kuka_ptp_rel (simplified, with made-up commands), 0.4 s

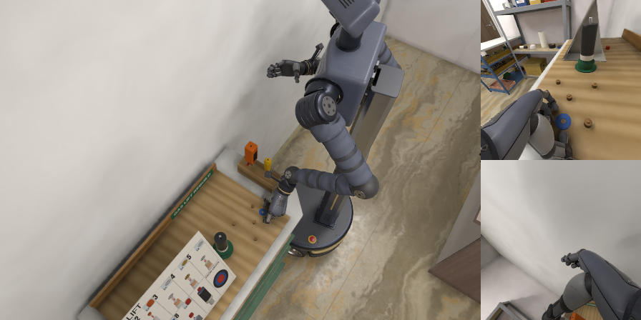R joints -42 12 -3 132 123 -48 -16, 265 -58 379, -5 96 28, 99 1 15, 96, tips 15 -12 123, 21 106 124, 4 106 125, -13 107 122, -28 104 102. L joints -49 11 -4 110 -46 -66 152, 166 388 16, 47 16 -87, 33 -95 0, 28, tips 16 -18 106, 16 -77 108, 6 -44 74, -10 -40 66, -22 -39 59. Torso joints 926. Camera -21 972 1500, 22 -46 -86, -92 -40 -2

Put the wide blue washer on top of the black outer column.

R: PTP_REL {A1 0.18, A2 0.01, A3 -0.23, A4 0.02, A5 -0.28, A6 0.27, A7 0.17}
L: PTP_REL {A1 0.60, A2 -0.03, A3 0.10, A4 -1.10, A5 0.05, A6 0.50, A7 0.21}
L: GRIP(27.6)
